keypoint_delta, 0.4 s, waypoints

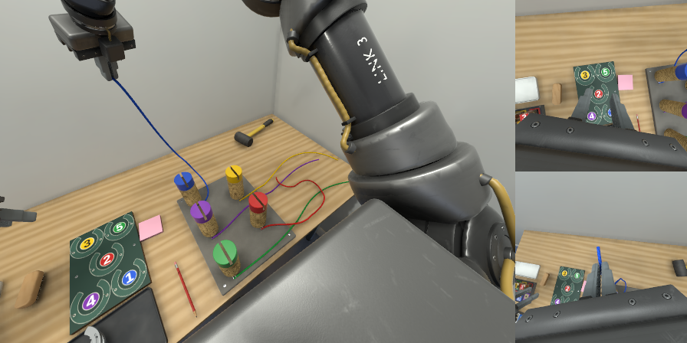R -351 146 446, -49 81 32, 55 0 83, 4. L -514 339 169, -10 91 39, 97 0 25, 33. Base. Camera 1427, 0 74 67, 100 0 0

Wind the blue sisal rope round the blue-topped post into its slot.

R479525412507510478497510474 L501500500500499500500499500 B500500501
